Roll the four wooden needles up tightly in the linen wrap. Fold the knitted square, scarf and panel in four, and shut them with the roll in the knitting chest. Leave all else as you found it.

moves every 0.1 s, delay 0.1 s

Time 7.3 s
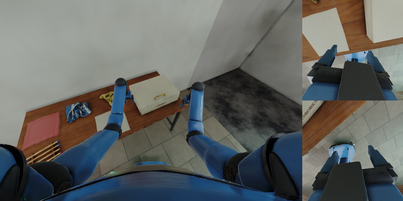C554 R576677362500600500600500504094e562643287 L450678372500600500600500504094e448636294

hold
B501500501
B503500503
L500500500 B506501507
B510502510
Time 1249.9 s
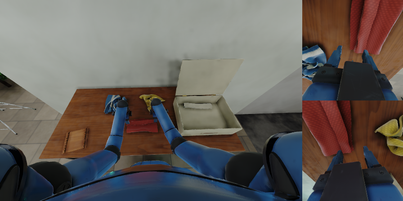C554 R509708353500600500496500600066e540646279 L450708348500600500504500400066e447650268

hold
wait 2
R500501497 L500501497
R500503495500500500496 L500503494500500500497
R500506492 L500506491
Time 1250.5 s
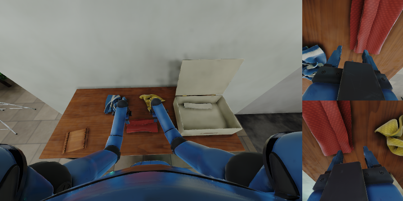C554 R509708352500600500496500600066e540647278 L450708347500600500504500400066e447650267

R501507489500500500493 L501507489
R501507488 L501507488
R500507490 L500507488
R500506491 L500505490500500500495
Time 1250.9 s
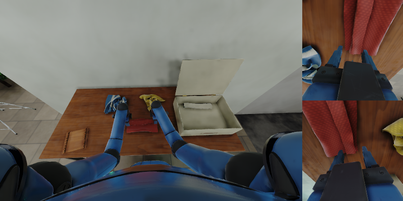C554 R510711347500600500496500600059e541648274 L450711342500600500504500400063e447651262

R500504494 L500504493
R500506497 L500506497
R500508499 L500508499
R500507500 L500507500
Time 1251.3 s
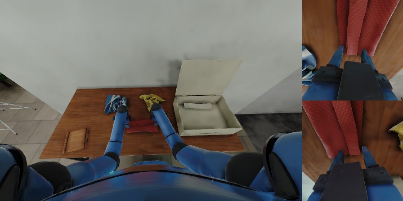C554 R510714345500600500496500600059e542649272 L450714340500600500504500400058e447652260

R500505500 L500505500
R500503500 L500503500
R500502499 L500502499
hold
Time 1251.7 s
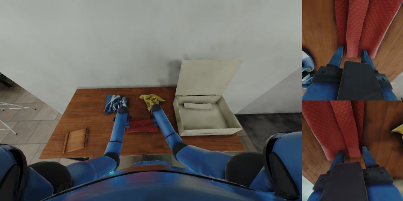C554 R510716345500600500496500600059e542649272 L450716340500600500504500400058e447652260

R500501500500500500495 L500500500500500500496
L500500501
R500500502500500500491 L500500502500500500493
R500500503 L500500503
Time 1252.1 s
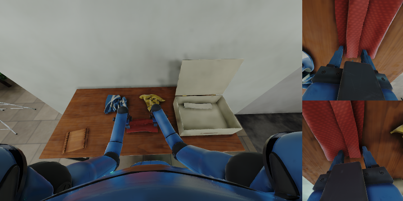C554 R510716345500600500496500600059e541649273 L450716340500600500504500400051e447652261

R500500503500500500491 L500500503500500500495
R500500503 L500500502
R500500503500500500495 L500500502501500500496
R500499502 L500499503
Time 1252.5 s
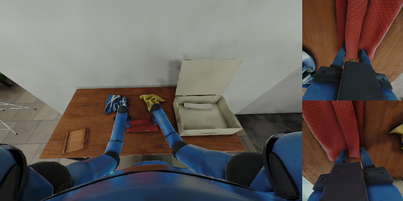C554 R510716347500600500496500600041e541648274 L450716341500600500504500400042e447652262

R500498502500500500496 L500498502500500500496
R500498503 L500498502
R500497503500500500495 L500498502500500500494
R500497502 L500497503
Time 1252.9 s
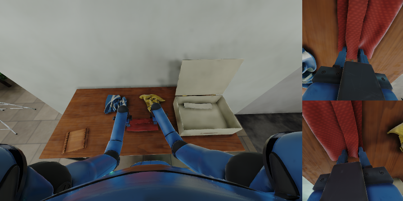C554 R510715348500600499496501600032e541648275 L450715342500600500504500400032e447651262

R500497502501500500495 L500497503500500500495
R500497502 L500497502
R500497502500500500494 L500497502500500500494
R500498503 L500497503
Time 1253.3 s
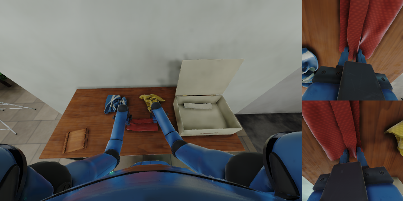C554 R509714349500600500496500600022e541648276 L450714343500600500504500400021e447651264

R500499504500500500493 L500498504500500500494
R500499504 L500499504
R500499504500500500491 L500500504500500500494
R500500503 L500501503
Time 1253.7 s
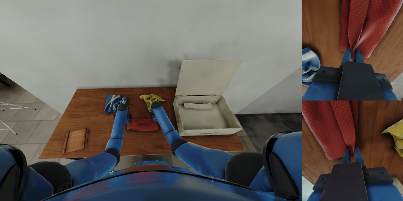C554 R510714350500600500496500600015e540647277 L450714345500600500504500400011e447650265

R500501503500500500492 L500501503500500500494
R500501503500500500492 L500500503500500500494
R500500503500500500493 L499499503
hold
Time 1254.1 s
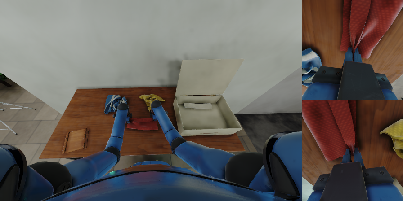C554 R510714352500600500496500600014e540646279 L450714346500600500504500400008e447650267

L500500501
hold
hold
hold
hold
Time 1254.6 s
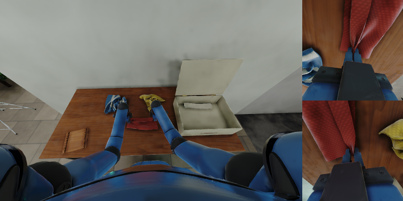C554 R510714352500600500496500600014e540646279 L450714347500600500504500400008e447650267

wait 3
R500495499501500500500 L500496498501500500500
R500490498502500500500 L500491497502500500500
R500484496503500500500 L500486497504500500500
R500480494504500500500 L500482496505500500500
